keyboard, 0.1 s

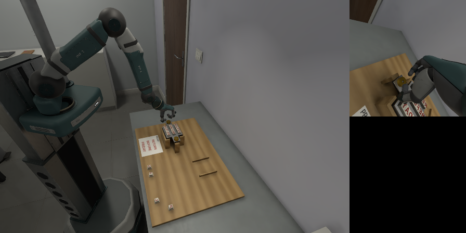R -33 655 813, 9 99 -12, 81 0 58, 17, tips 17 24 106, 17 68 106, 6 44 73. Base. Camera 773, 0 61 79, 100 -1 0

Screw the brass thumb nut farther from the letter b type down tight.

> f4 z4
